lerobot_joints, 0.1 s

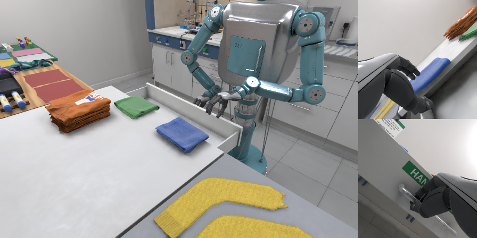R joints 30 33 -118 90 -62 -96 132, 306 -179 707, 67 0 -74, 74 -1 67, 0, tips 15 44 123, 21 53 124, 3 49 125. L joints 9 24 -47 118 -39 -50 59, 459 75 876, 58 -11 -81, -79 15 -59, 62, tips 15 -8 124, 21 -85 125, 4 -85 125. Torso joints 331. Base. Camera 1133 554 1364, -58 -61 -54, -73 69 0
{"right_j1.pos": 29.6, "right_j2.pos": 33.2, "right_j3.pos": -117.6, "right_j4.pos": 89.8, "right_j5.pos": -61.6, "right_j6.pos": -96.2, "right_j7.pos": 132.4, "right_grip.pos": 0, "right_thumb_x.pos": 15.0, "right_thumb_y.pos": 44.1, "right_thumb_z.pos": 122.8, "right_index_x.pos": 21.0, "right_index_y.pos": 53.0, "right_index_z.pos": 124.1, "right_middle_x.pos": 3.4, "right_middle_y.pos": 49.2, "right_middle_z.pos": 124.5, "left_j1.pos": 8.7, "left_j2.pos": 24.1, "left_j3.pos": -47.4, "left_j4.pos": 117.8, "left_j5.pos": -38.7, "left_j6.pos": -49.8, "left_j7.pos": 59.5, "left_grip.pos": 65, "left_thumb_x.pos": 15.1, "left_thumb_y.pos": -8.0, "left_thumb_z.pos": 124.4, "left_index_x.pos": 21.1, "left_index_y.pos": -85.1, "left_index_z.pos": 125.5, "left_middle_x.pos": 3.8, "left_middle_y.pos": -85.5, "left_middle_z.pos": 125.1, "t1.pos": 330.9, "forward.pos": 0.0, "left.pos": 0.0, "turn_left.pos": 0.0}

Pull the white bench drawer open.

{"right_j1.pos": 28.9, "right_j2.pos": 33.4, "right_j3.pos": -118.1, "right_j4.pos": 90.6, "right_j5.pos": -62.0, "right_j6.pos": -97.0, "right_j7.pos": 131.7, "right_grip.pos": 0, "right_thumb_x.pos": 19.0, "right_thumb_y.pos": 73.1, "right_thumb_z.pos": 106.7, "right_index_x.pos": 19.0, "right_index_y.pos": 29.0, "right_index_z.pos": 111.1, "right_middle_x.pos": 5.4, "right_middle_y.pos": 37.2, "right_middle_z.pos": 116.5, "left_j1.pos": 8.6, "left_j2.pos": 24.2, "left_j3.pos": -47.4, "left_j4.pos": 117.9, "left_j5.pos": -38.9, "left_j6.pos": -49.8, "left_j7.pos": 59.5, "left_grip.pos": 64, "left_thumb_x.pos": 15.0, "left_thumb_y.pos": -8.2, "left_thumb_z.pos": 124.4, "left_index_x.pos": 20.7, "left_index_y.pos": -85.4, "left_index_z.pos": 125.3, "left_middle_x.pos": 3.8, "left_middle_y.pos": -85.4, "left_middle_z.pos": 125.7, "t1.pos": 331.1, "forward.pos": 0.1, "left.pos": 0.1, "turn_left.pos": 0.0}
